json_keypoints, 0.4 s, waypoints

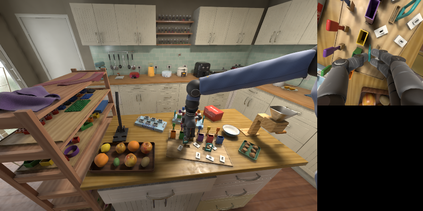R 665 -257 89, 0 -1 -100, -100 -7 0, 4, tips 0 -16 177, 15 11 179, -15 11 179. Base. Head -5 30. Camera 147 -15 641, 86 -8 -50, -9 -100 0
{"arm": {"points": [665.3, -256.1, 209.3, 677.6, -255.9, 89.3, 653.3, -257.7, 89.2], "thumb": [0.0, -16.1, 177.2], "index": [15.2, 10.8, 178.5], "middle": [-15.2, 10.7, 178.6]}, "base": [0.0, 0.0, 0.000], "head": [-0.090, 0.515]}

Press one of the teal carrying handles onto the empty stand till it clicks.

{"arm": {"points": [665.6, -256.3, 215.4, 675.7, -256.3, 95.4, 655.8, -257.8, 95.4], "thumb": [0.0, -8.1, 174.2], "index": [15.2, 5.1, 176.2], "middle": [-15.2, 4.9, 176.2]}, "head": [-0.088, 0.515]}
